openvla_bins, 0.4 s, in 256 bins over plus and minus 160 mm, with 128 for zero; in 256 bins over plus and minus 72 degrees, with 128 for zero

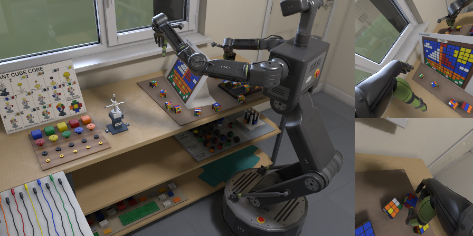R 339 -371 2327, -4 82 58, 35 -53 77, 29, tips 16 17 107, 16 78 108, 6 43 74, -10 40 66, -22 39 60. L -72 -367 1805, -2 81 59, -1 59 -81, 96, tips 15 12 123, 21 -106 124, 4 -106 125, -13 -107 122, -28 -104 102. Base. Camera 1086, 3 -82 -58

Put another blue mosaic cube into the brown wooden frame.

130 135 138 128 128 128 77 128 128 128 128 128 128 128 128 128 128 128 128 128 128 128 128 128 128 128 128 128 255 128 128 128 128 128 128 128 128 128 128 128 128 128 128 128 128 128 128
